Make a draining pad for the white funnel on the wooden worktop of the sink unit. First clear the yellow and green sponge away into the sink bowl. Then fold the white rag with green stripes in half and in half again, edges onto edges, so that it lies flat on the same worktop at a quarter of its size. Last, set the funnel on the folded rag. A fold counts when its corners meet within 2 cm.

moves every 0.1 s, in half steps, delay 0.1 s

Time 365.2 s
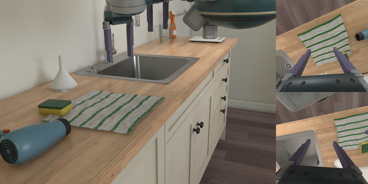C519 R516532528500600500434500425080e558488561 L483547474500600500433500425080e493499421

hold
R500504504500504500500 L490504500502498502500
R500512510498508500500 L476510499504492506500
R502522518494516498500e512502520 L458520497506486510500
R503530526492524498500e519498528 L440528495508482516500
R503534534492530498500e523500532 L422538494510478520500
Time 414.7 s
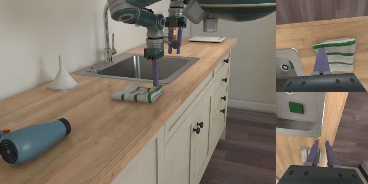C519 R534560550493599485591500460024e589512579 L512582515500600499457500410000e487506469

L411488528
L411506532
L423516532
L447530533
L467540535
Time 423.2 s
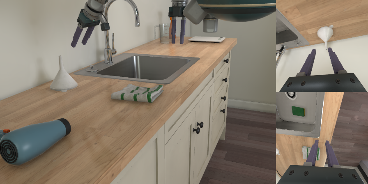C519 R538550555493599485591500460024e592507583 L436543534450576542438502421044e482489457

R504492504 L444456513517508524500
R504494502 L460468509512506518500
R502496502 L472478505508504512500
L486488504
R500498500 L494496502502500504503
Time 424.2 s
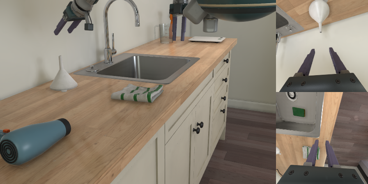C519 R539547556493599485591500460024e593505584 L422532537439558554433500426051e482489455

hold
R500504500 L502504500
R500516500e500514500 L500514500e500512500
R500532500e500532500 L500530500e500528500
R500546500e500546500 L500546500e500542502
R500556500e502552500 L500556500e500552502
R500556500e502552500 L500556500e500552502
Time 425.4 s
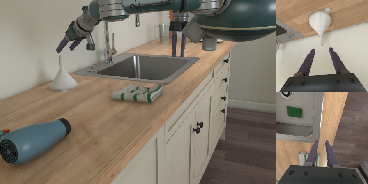C519 R539567556493599485591500460024e593524583 L422552537439558554433500426051e482509455

R500532500e498538502 L500534500e500538500
R500518500e498524502 Le500524500
L500504500
hold
R500502500
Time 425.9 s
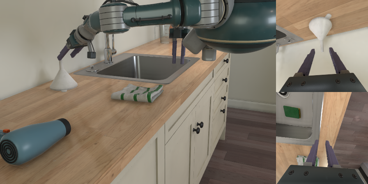C519 R539572556493599485591500460024e593529584 L422557537439558554433500426051e482514455

hold
hold
L488510510500500500495
L476518521
L467526533500500498494
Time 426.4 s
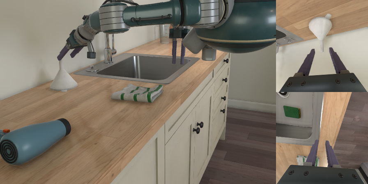C519 R539572556493599485591500460024e593529584 L421558538440558554433500426051e482515458

L465528535
L469524529498500500494
L474518521
L486508512500500500497
L494504504
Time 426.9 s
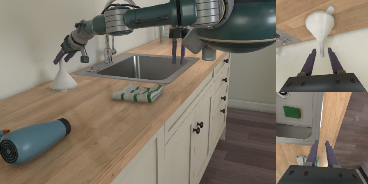C519 R539572556493599485591500460024e593529584 L414564545440559554433500426038e484518471

hold
L500500500500500500494
hold
L500500500500500500494
hold
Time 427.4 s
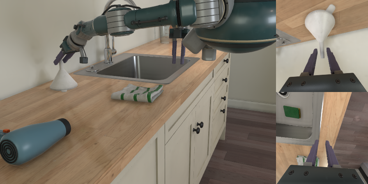C519 R539572556493599485591500460024e593529584 L414564546440559554433500426032e485518471

L500500500500500500494
hold
L500500500500500500494
hold
L500500500500500500494
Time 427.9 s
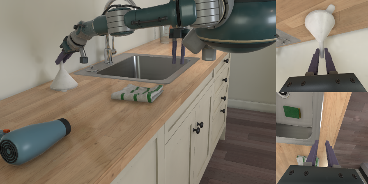C519 R539572556493599485591500460024e593529584 L414564546440559554433500426017e485518471

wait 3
L500482500
L502464498
L514446494500502500500
L530444487500508500500
L556458477500520500500
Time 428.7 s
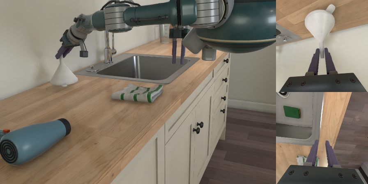C519 R539572556493599485591500460024e593529584 L415556545441559554432500426017e484515469

L579478468500532500500
L597492462502538500500e498486392
L605496460500540500500
L609498458500540498500
L609498458500542500500
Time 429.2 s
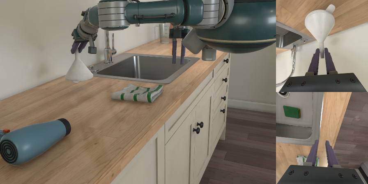C519 R539572556493599485591500460024e593530584 L436552536457559568415499447017e482511446

L609498456500542500500
L609498456500540500500
L611496456500540498500
L611496456500540498500
L609498456500542498500
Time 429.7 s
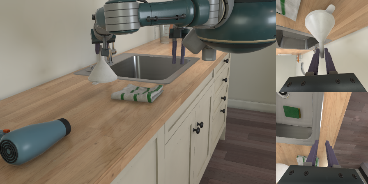C519 R539572556493599485591500460024e593530584 L463551525482559579403500478017e489511426

L609498456502542500500
L607498456502540500500
L603498456500538500500
L585502464500534498500
L563510473500528498500
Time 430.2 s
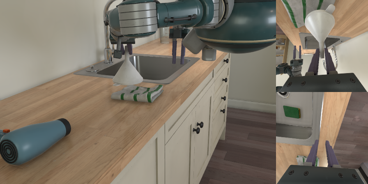C519 R539572556493599485591500460024e593530584 L489550514508559580401499510017e498511413

L542522483
L524532489500508500500
L512538494
L504540498
L500536500
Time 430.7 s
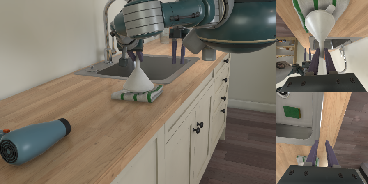C519 R539572556493599485591500460024e593530584 L496557511517559579402500521017e501511410

L500530500
L500518498
hold
hold
hold
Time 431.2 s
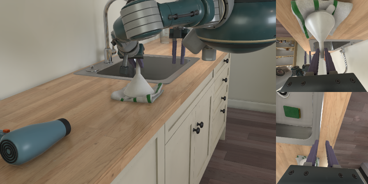C519 R539572556493599485591500460024e593530584 L497562511517559579402500521017e500512411

L498500500500500500533
hold
hold
hold
hold
hold
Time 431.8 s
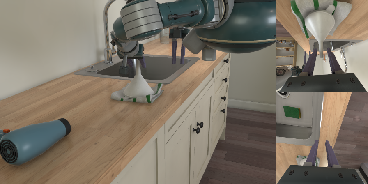C519 R539572556493599485591500460024e593530584 L496562511517559579402500521039e500512411

hold
hold
L500498500
L500484494
L498468486
L495448474
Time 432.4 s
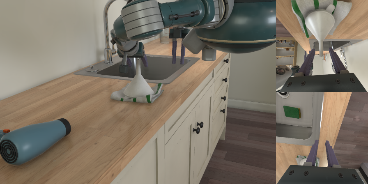C519 R539572556493599485591500460024e593530584 L496560510517559579402500521050e501512411

Re500500500 L493436468e535502471
L493432466
L493438470
L495452476
L496468484
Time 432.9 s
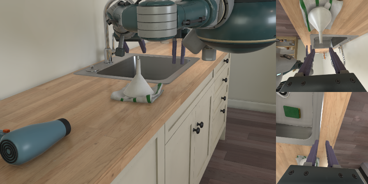C519 R539572556493599485591500460024e593530584 L495545502516559579402500520050e508512405

L500484492
L500494498
hold
hold
hold
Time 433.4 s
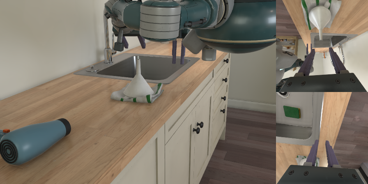C519 R539572556493599485591500460024e593530584 L494542501517559579402500521050e510512404

hold
hold
hold
hold
hold
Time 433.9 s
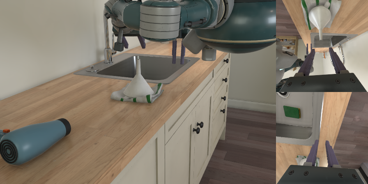C519 R539572556493599485591500460024e593530584 L494542501517559579402500521050e509512404

done
